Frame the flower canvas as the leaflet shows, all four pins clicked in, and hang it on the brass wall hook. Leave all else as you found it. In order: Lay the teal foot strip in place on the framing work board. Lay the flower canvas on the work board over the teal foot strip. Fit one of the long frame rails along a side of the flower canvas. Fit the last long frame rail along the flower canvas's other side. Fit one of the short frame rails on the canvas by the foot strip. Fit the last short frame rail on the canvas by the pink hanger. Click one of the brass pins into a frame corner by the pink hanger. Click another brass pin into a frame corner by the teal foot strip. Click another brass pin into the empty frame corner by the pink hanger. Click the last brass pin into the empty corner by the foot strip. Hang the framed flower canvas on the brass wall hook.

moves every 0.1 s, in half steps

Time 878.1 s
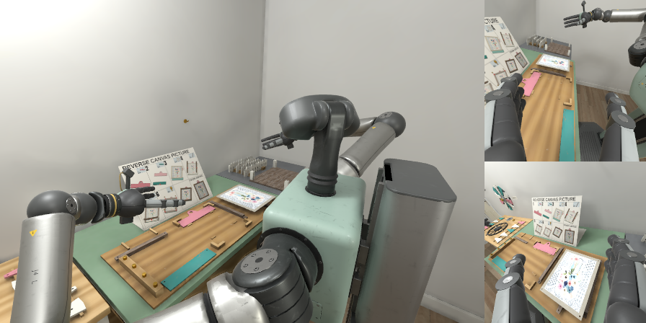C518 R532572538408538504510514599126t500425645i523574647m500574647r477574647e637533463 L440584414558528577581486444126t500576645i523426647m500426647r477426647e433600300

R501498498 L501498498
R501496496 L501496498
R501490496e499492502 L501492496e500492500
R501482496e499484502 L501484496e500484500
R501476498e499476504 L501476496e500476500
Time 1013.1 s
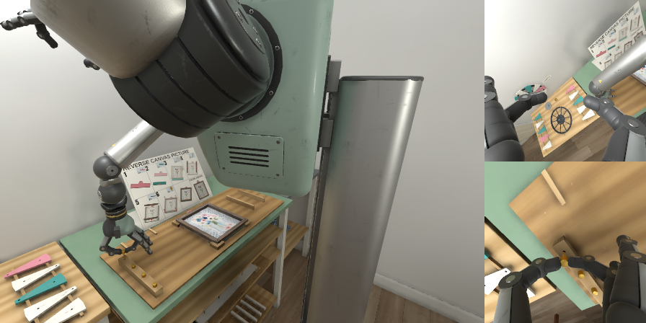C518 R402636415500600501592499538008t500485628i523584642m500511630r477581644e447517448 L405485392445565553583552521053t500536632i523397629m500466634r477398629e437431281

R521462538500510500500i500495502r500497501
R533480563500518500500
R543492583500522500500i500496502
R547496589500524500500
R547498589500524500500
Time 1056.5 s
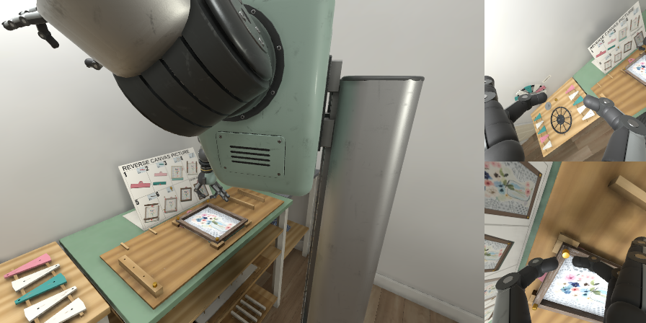C518 R460636514500600501599500487019t500481629i523600632m500518631r477602629e511509504 L405485393445565553583552521053t500536632i523397629m500466634r477398629e436431281

Ri500503497
Rt500503500i500503498m500498500
Rt500505500m500495500
hold
Rt500504500m500495500
Rt500503500m500495500
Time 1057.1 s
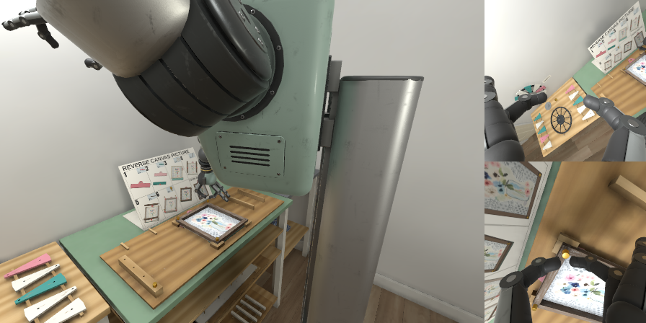C518 R460636514500600501599500487010t500485629i523602629m500513631r477602629e510509504 L405485393445565553583552521053t500536632i523397629m500466634r477398629e436431281

Rt500503500m500495500
Rt500504500m500495500
Rt500504500m500495500
Rt500504500m500495500
Rt500504500
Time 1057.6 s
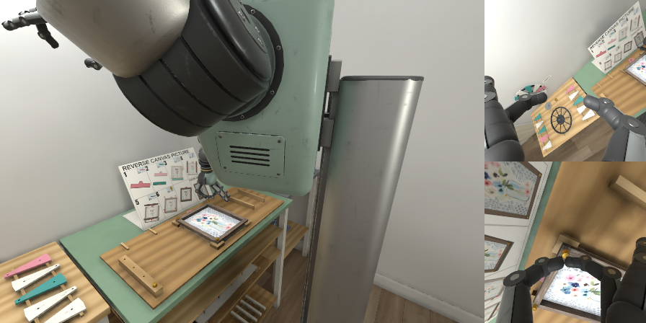C518 R460636514500600501599500487000t500490630i523602629m500506631r477602629e510509504 L405485393445565553583552521053t500536632i523397629m500466634r477398629e436431281

R501500496t500503499m500499499
R501508496t500504497i500496503m500493496r500498502
R501514498t500502498i500494505m500496498r500495504
R501516498i500494505m500496498r500495504
R501514498i500495504r500496503
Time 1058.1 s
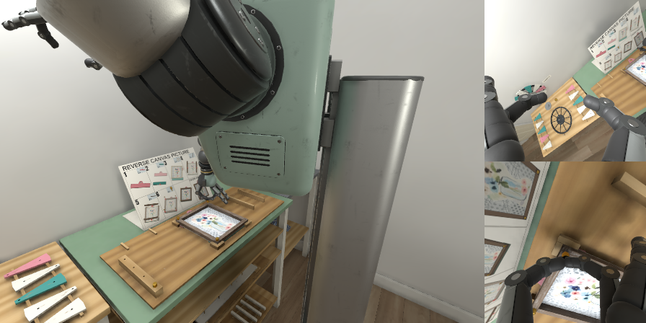C518 R460639514500600501599500487000t500491629i523598633m500505630r477598633e509511504 L405484393445565553583552521053t500536632i523397629m500466634r477398629e436431281

R503516499t500505497i500495504m500490495r500496503
R503522497t500511493i500494504m500482488r500494504
R503526497t500515490i500493504m500476482r500493505
R503526499i500493504r500493504
R503518499i500493504r500493504
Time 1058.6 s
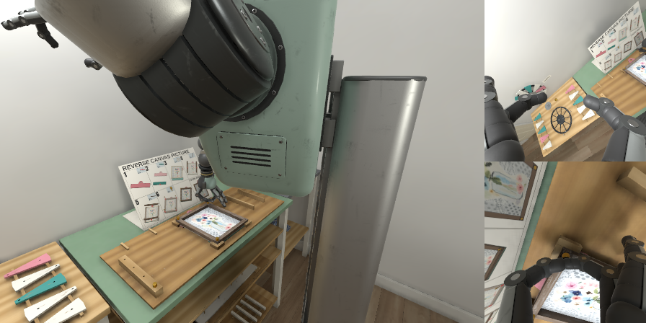C518 R459642514500600501599500487000t500492626i523589639m500504627r477590638e507513503 L406485392445565553583552521053t500536632i523397629m500466634r477398629e436431281

R503510499i500494503m500477484r500493504
R503500499i500494503r500493504
R503484499t500513492m500478485r500495502
R503466497t500506496i500505498m500488492r500504498
R503452497t500495500i500514492m500504499r500513492
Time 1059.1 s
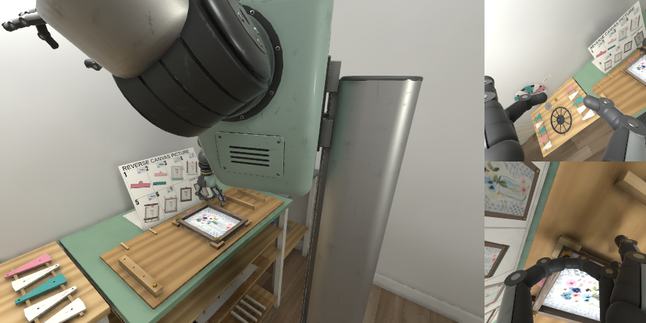C518 R459639514500600501599500487000t500492627i523583642m500503629r477583643e509511504 L405485393445565553583552521053t500536632i523397629m500466634r477398629e436431281

R506454496t500489502i500518488m500514502r500518488
R501464496t500489502i500514489r500515489
R501482498i500509493r500509493
Rt500496501r500505496
hold
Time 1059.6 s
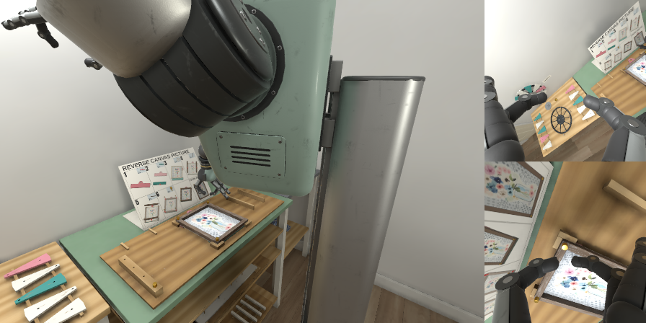C518 R460632514500600501599500487018t500481629i523603629m500517631r477602630e513507505 L405484393445565553583552521053t500536632i523397629m500466634r477398629e436431281

R501498498m500501500
R501496492500498500500t500499500m500501500
R499498476500494500500m500501500
R493500457500490500500
R489500435502486501500
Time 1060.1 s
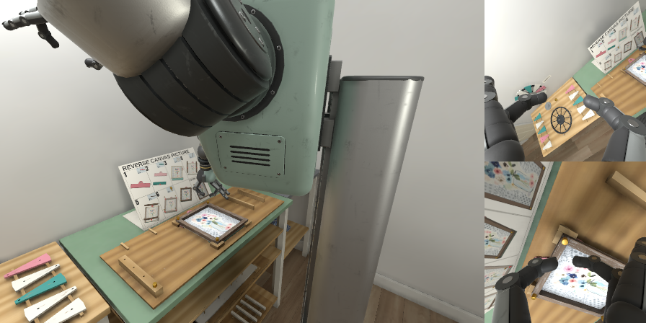C518 R459632509500600501600500491020t500480629i523603629m500518631r477603629e512507505 L406484393445565553583552521053t500536632i523397629m500466634r477398629e437431281

R487500418502482501500e478502496
R487502407500478500500e466502493
R484502399500476500500
R484502397500476500500
R484502397500476500500
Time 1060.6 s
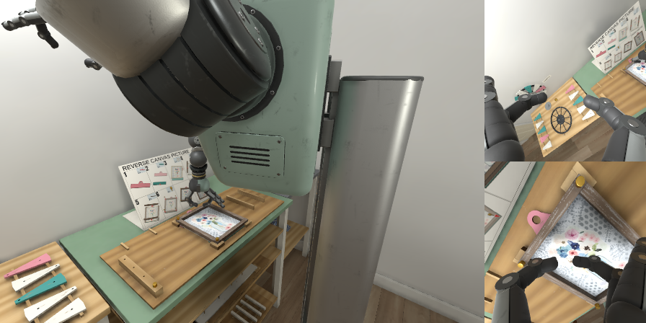C518 R454633484500600502599500512020t500480629i523603629m500518631r477603629e505509503 L405485393445565553583552521053t500536632i523397629m500466634r477398629e436431281

R484502397500476500500
R485502395500476500500
R486502398500476500500e436516471
R484502397500476500500e431514467
R483502397500476500500
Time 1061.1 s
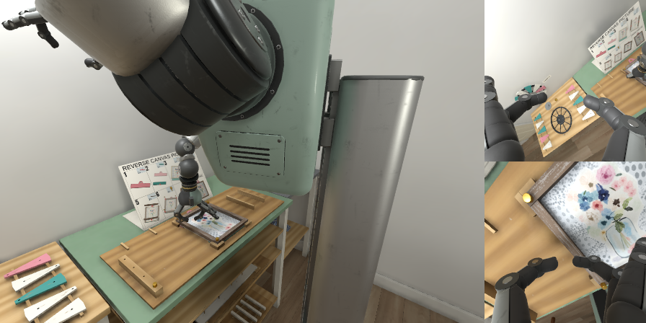C518 R450634457499600501594500534020t500480629i523603629m500518631r477603629e489513496 L405484393445565553583552521053t500536632i523397629m500466634r477398629e436431281

R484504399500476500500
R484502399500476500500
R484502397500476500500
R486504400500478500500
R486504398500476500500
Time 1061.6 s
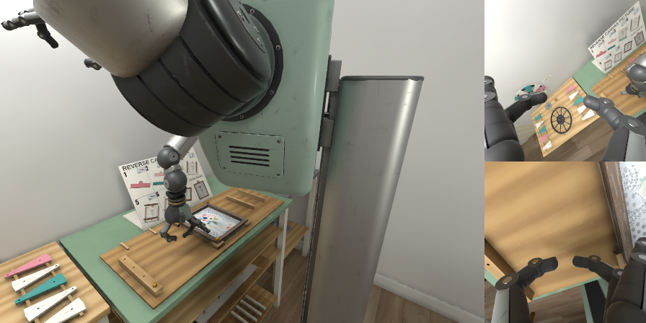C518 R445635429499600501584500554020t500480629i523603629m500518631r477603629e471520482 L405485393445565553583552521053t500536632i523397629m500466634r477398629e437431281

R484502399500476500500e435516425
R483502401500478500500
R484502399500476500500
R487502401500476500500
R487502407500478500500
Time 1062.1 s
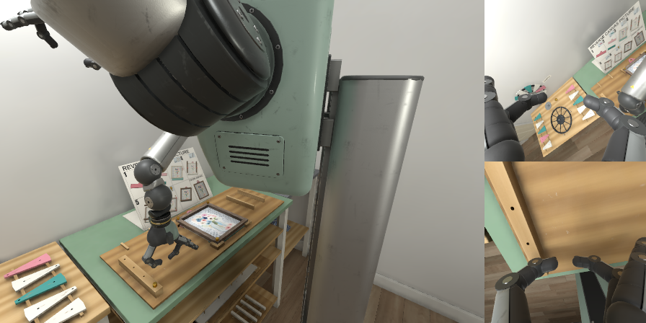C518 R440637402499600501570500572020t500480629i523603629m500518631r477603629e456525461 L405485392445565553583552521053t500536632i523397629m500466634r477398629e436431281

R488502420500482500500
R490502438500486500500
R495500459500490500500
R498498482
R501498496
